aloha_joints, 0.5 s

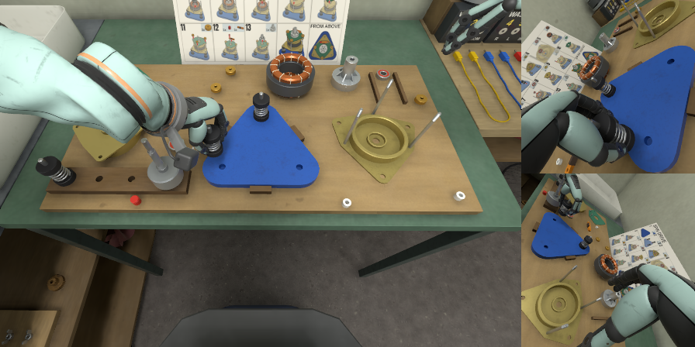R joints 137 101 -112 107 148 -69 -12, 497 -304 1026, 0 0 -100, 58 81 0, 81, tips 13 -10 103, 18 89 104, 3 90 105. L joints 123 67 -106 134 74 -58 93, 461 84 893, 0 1 -100, -86 51 0, 21, tips 12 -22 104, 20 -55 105, 5 -55 104. Torso joints 148. Base. Head 0 46. Camera 202 -1 1240, 49 0 -87, 0 -100 0
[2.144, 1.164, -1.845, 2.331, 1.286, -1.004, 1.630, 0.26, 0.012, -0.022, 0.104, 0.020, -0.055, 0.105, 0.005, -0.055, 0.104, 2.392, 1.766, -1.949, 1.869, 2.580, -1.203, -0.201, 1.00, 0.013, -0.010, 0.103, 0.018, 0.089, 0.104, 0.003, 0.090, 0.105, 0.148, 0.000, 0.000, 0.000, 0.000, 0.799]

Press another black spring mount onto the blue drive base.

[2.101, 1.102, -1.840, 2.360, 1.202, -1.054, 1.759, 0.07, 0.015, -0.037, 0.100, 0.019, -0.047, 0.103, 0.005, -0.049, 0.102, 2.393, 1.767, -1.949, 1.869, 2.581, -1.204, -0.201, 1.00, 0.013, -0.010, 0.103, 0.018, 0.089, 0.104, 0.003, 0.090, 0.105, 0.148, 0.000, 0.000, 0.000, 0.000, 0.799]
